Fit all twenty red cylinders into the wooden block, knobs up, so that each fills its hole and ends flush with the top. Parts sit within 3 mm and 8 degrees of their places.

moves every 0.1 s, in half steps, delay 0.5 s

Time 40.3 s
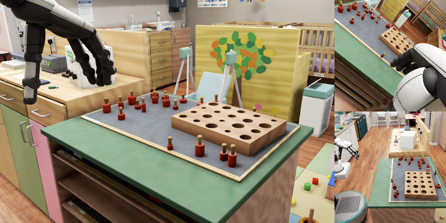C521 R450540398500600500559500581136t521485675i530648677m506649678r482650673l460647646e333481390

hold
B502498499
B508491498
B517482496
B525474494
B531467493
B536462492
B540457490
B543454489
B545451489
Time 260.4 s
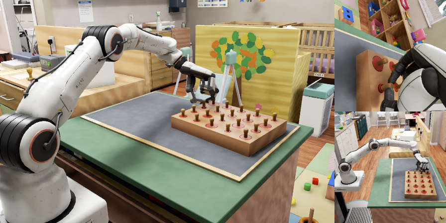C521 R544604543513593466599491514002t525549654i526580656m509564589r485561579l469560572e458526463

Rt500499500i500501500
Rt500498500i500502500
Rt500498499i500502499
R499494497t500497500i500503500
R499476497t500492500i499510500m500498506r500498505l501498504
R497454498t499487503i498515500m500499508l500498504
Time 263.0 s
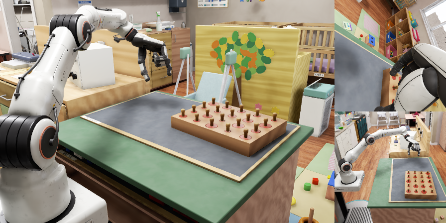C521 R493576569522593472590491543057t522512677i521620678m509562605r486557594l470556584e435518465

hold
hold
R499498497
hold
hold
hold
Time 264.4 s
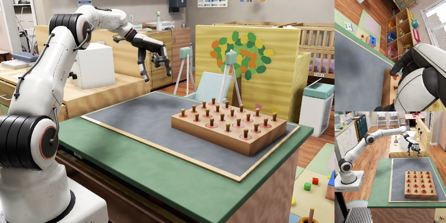C521 R493576569522594473589492544057t522512677i521620678m509562605r486557594l470556584e435517465

done
